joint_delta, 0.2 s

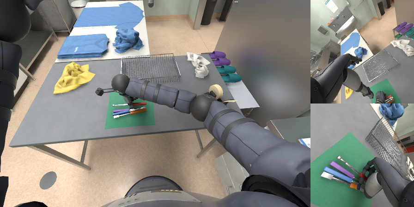R joints 58 -1 -74 74 31 -92 63, 530 72 866, -26 -14 -96, 97 0 -26, 3, tips 18 33 106, 18 58 108, 7 45 63, -10 43 56, -22 42 51. L joints 111 2 -71 62 67 -98 56, 610 -39 1310, 0 0 -100, -100 0 0, 96, tips 15 12 123, 21 -106 124, 4 -106 125, -13 -107 122, -28 -104 102. Torso joints 736. Base. Head -6 54. Camera 123 -7 1438, 58 -6 -81, -10 -99 0

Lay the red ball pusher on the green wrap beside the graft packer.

R496500497495498508495497t500504498i501493496m500500500r500500500l500500500 B500500500 E499500
